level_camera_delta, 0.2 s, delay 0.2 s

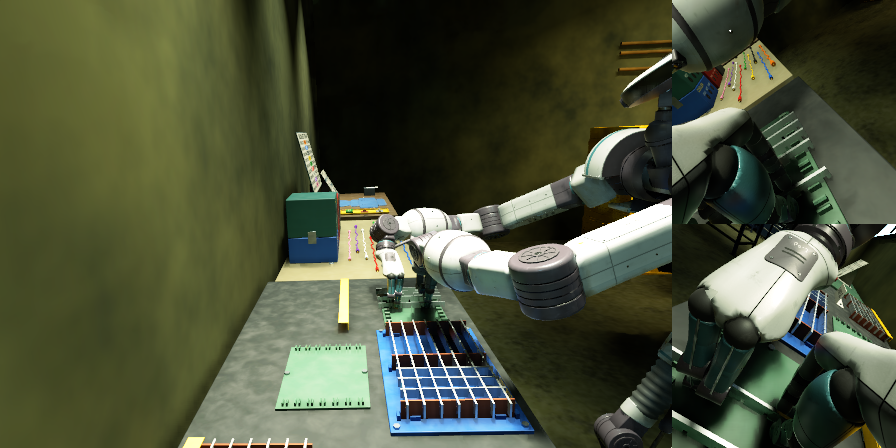R 171 539 1326, 0 100 -7, -3 -7 -100, 0, tips 21 43 153, 24 73 155, 9 54 93. L 271 538 1322, 0 100 8, -3 8 -100, 1, tips 22 -43 153, 24 -73 155, 9 -54 93. Base. Camera 558, -1 20 98, 100 4 0

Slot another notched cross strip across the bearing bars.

R501500499500500500499t500505500i501495500m500500500 L500500501499500500499t500495500i500504500m500500500 B500500500
